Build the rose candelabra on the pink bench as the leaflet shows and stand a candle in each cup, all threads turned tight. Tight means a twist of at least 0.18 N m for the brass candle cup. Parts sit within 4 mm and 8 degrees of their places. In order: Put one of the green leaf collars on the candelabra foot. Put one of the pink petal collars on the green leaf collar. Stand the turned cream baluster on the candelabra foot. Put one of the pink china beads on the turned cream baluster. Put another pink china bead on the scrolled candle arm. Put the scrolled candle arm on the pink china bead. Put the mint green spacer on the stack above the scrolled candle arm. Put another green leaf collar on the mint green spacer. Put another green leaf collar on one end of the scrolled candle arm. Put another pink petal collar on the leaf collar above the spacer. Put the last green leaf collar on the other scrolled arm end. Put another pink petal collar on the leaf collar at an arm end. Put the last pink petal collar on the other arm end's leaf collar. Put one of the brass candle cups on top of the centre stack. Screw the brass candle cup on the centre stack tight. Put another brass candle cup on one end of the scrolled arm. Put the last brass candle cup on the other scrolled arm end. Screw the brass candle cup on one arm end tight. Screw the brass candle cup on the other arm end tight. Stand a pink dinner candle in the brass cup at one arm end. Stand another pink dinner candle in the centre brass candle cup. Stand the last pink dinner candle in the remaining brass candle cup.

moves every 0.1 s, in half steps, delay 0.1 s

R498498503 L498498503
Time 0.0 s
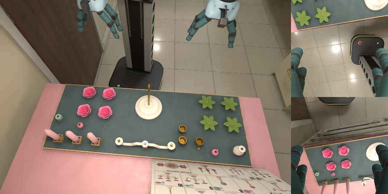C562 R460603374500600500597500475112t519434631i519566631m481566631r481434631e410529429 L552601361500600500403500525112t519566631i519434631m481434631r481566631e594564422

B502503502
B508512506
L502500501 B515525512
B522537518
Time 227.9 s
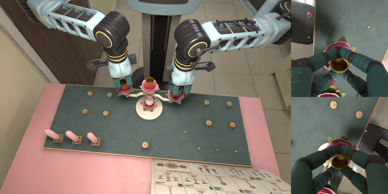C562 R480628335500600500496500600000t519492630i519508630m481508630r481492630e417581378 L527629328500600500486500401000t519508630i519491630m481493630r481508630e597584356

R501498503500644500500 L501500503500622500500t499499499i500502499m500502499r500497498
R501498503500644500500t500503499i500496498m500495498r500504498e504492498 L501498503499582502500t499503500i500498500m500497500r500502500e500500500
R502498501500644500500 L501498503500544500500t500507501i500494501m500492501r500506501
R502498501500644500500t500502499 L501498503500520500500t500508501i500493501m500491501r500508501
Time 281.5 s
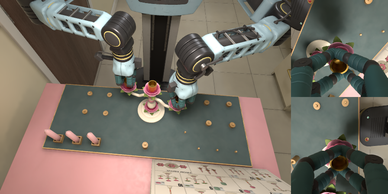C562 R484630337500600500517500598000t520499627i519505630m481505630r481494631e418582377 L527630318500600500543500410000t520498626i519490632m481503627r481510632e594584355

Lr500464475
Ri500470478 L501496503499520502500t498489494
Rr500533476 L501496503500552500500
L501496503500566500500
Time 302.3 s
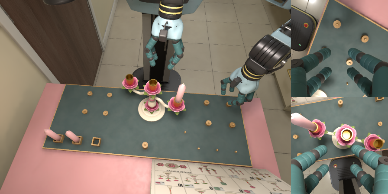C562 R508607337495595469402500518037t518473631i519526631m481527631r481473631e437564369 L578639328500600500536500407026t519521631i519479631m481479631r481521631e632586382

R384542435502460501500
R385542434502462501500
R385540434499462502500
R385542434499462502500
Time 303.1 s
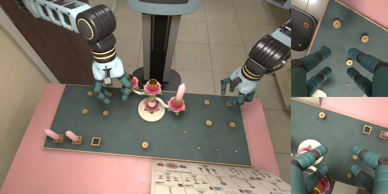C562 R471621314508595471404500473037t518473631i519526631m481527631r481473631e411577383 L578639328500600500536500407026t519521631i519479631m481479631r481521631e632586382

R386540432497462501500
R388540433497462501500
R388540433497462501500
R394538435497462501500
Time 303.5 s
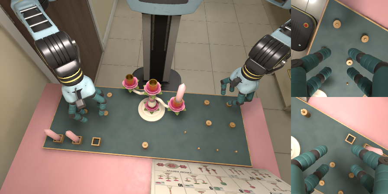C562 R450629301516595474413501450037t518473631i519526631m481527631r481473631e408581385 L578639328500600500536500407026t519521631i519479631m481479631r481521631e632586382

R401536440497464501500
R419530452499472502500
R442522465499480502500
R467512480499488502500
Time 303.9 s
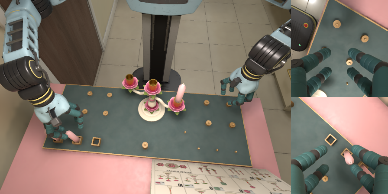C562 R437634294520595477422501437037t518473631i519526631m481527631r481473631e411584382 L578639328500600500536500407026t519521631i519479631m481479631r481521631e632586382

hold
hold
hold
hold
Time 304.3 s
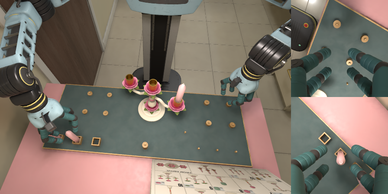C562 R436635293520595477424500435037t518473631i519526631m481527631r481473631e412584381 L578639328500600500536500407026t519521631i519479631m481479631r481521631e632586382

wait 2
R503498502
hold
R503498502
R502498501
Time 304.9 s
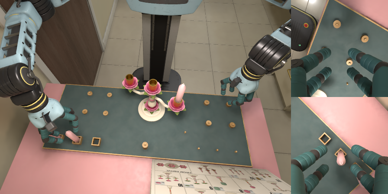C562 R436635292520595477424500435037t518473631i519526631m481527631r481473631e412584381 L578639328500600500536500407026t519521631i519479631m481479631r481521631e632586382

hold
hold
hold
R498512499
R497526498
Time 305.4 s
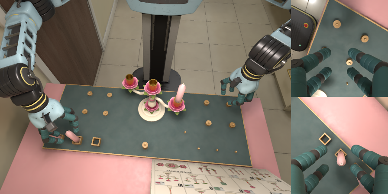C562 R436635292520595477424500435037t518473631i519526631m481527631r481473631e413584381 L578639328500600500536500407026t519521631i519479631m481479631r481521631e632586382

R497534498
R497536501
R499534502
R499534502
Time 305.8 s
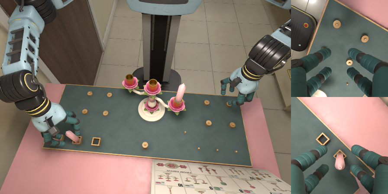C562 R436641292520595477424500435037t518473631i519526631m481527631r481473631e414586381 L578639328500600500536500407026t519521631i519479631m481479631r481521631e632586382

R499532502
R501532503
R501532503
R501532503
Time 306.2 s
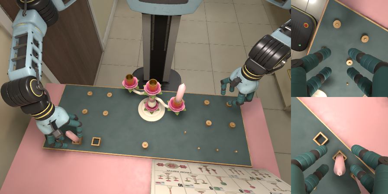C562 R436646291520595477424500435037t518473631i519526631m481527631r481473631e414589380 L578639328500600500536500407026t519521631i519479631m481479631r481521631e632586382

R501532503
R501530503
R501520503
hold
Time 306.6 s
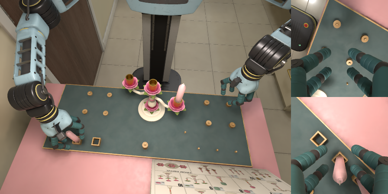C562 R436652291520595477424500435037t518473631i519526631m481527631r481473631e415591380 L578639328500600500536500407026t519521631i519479631m481479631r481521631e632586382

hold
Rt500507500i500493500m500494500r500506500
Rt500503499i500497499m500498499r500503499
Rt500505498i500492498m500492498r500508498
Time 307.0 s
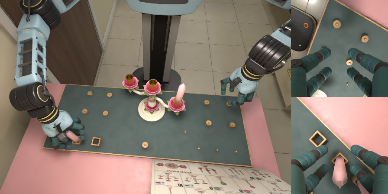C562 R436652291520595477424500435029t518477631i519523631m481524631r481476631e415591380 L578639328500600500536500407026t519521631i519479631m481479631r481521631e632586382

Rt500506500i500494500m500495500r500505500
Rt500504500i500496500
Rt500503501i500497501m500497501r500503501
Rt500504500i500496500m500496500r500504500
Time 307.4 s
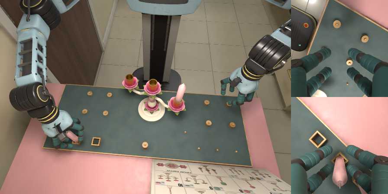C562 R436652291520595477424500435020t518482631i519518631m481519631r481482631e415591380 L578639328500600500536500407026t519521631i519479631m481479631r481521631e632586382

Rm500496500r500504500
Rt500503499i500495499m500495499r500505499
Rt500504498i500492497m500491497r500510497
Rt500506497i500489495m500487495r500513495
R501492503i500491496
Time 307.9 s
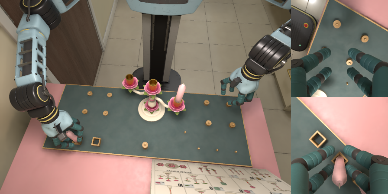C562 R436652291520595477424500435006t518488629i519510629m481516631r481484631e415591380 L578639328500600500536500407026t519521631i519479631m481479631r481521631e632586382

R501484503
R501472503t500501500i500498499
R501462503
R501458503m500489496
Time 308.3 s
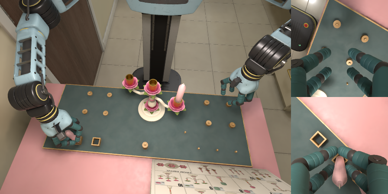C562 R436650291520595477424500436000t518490628i519505627m481516631r481484631e414590381 L578639328500600500536500407026t519521631i519479631m481479631r481521631e632586382

R499458502i500500501r500511496
R499472502t500499500i500501501m500490496r500510496
hold
R501494503i500501500r500509496
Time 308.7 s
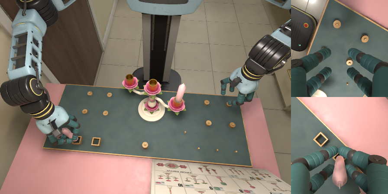C562 R436644291520595477424500435000t518490628i519506627m481516631r481484631e414588381 L578639328500600500536500407026t519521631i519479631m481479631r481521631e632586382

hold
Ri500500499r500510496
Rt500501500i500498499m500489496r500512496
R509492508498502499500
R524482519498508499500
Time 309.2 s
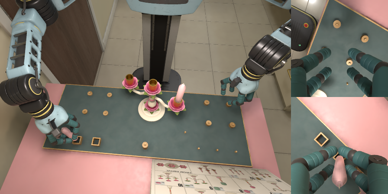C562 R437643292520595476423500436000t518490628i519505627m481516630r481484631e414588381 L578639328500600500536500407026t519521631i519479631m481479631r481521631e632586382

R545468533500514500500t500501500
R568454549500520500500
R583444559500524500500i500500501r500511496
R595438567500526500500m500490496
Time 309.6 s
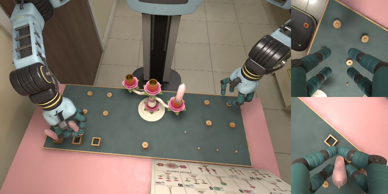C562 R447636299517595473416499445000t518490628i519505627m481516630r481484631e409585385 L578639328500600500536500407026t519521631i519479631m481479631r481521631e632586382

R598436569501526498500t500499500i500501500r500510496
R599436568501528498500i500501500m500491497r500509496
R599436568501528498500t500495503i500509504m500498501r500501501
R601436569503528499500i500509504r500502501e521466480
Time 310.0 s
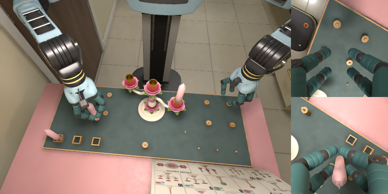C562 R462626309513595471409499458002t518489629i519507628m481516631r481484631e408581386 L578639328500600500536500407026t519521631i519479631m481479631r481521631e632586382

R601434569503528499500
R601434569503528499500m500496499
R601434569501528498500m500496499r500504499
R601434569501528498500m500495499
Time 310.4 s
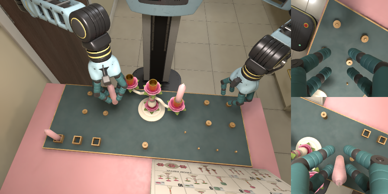C562 R478616320508595470404500473013t518485631i519514631m481517632r481483632e413575382 L578639328500600500536500407026t519521631i519479631m481479631r481521631e632587382

R598436569500528500500r500505498
R598434569500528500500m500495499
R595438567502526501500r500506498
R589442561503524499500m500494498r500506498
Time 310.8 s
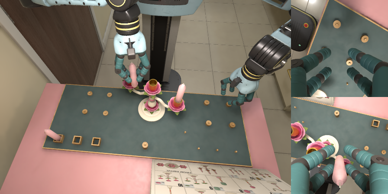C562 R497604332503595469400500491013t518485631i519514631m481517632r481484632e423568375 L578639328500600500536500407026t519521631i519479631m481479631r481521631e632587382

R576450552501520498500
R555462540501516498500
R534476525500510500500m500493497r500507497
R514488515
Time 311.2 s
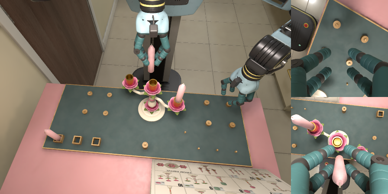C562 R506598338500595469400500499013t518485631i519514631m481516632r481484632e433562372 L578639328500600500536500407026t519521631i519479631m481479631r481521631e632587382

Rm500493497
Rr500508497
Rm500492497
hold
Rr500509497
Rm500491497
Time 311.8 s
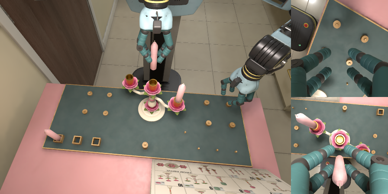C562 R506598338500595469400500500013t518485631i519514631m481516631r481484631e433562372 L578639328500600500536500407026t519521631i519479631m481479631r481521631e632587382

R496500502
hold
R495500504r500510497
Rm500490497
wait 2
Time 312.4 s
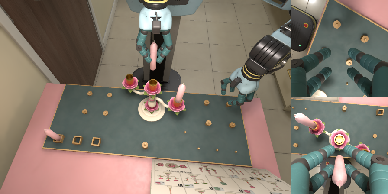C562 R506598338500595469400500500013t518485631i519514631m481516632r481484631e433562372 L578639328500600500536500407026t519521631i519479631m481479631r481521631e632587382

R497500486m500489496r500511496
R498500467
R499502448
R499502441
R498502446m500488496r500512496
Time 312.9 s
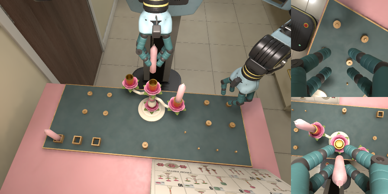C562 R506598332500595470400500500013t518485631i519514631m481516631r481484631e435562371 L578639328500600500536500407026t519521631i519479631m481479631r481521631e632587382

R497502459498500499500
R497504476
R497508491
R498512499m500488495r500513495
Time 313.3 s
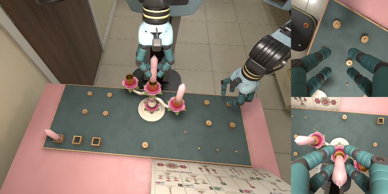C562 R506599325500595469400500500013t518485631i519514631m481516632r481484631e436563370 L578639328500600500536500407026t519521631i519479631m481479631r481521631e632587382

R499516502m500487495
R498516503
R498516503
Rr500514495
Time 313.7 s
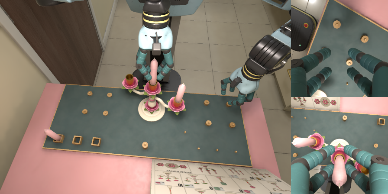C562 R506602325500595469400500500013t518485631i519514631m481516631r481484631e436565370 L578639328500600500536500407026t519521631i519479631m481479631r481521631e632587382

Rm500487495
hold
Rm500486495
hold
Rm500486494r500515494
R498502503
R498508503
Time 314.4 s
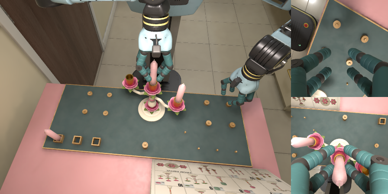C562 R506603325500595469400500500013t518485631i519514631m481516631r481484631e436565370 L578639328500600500536500407026t519521631i519479631m481479631r481521631e632587382

R498514503m500485494
R499516502r500516494
R499512502t500489500i500512500m500497496r500504496
Rt500487500i500513500m500501496r500500496
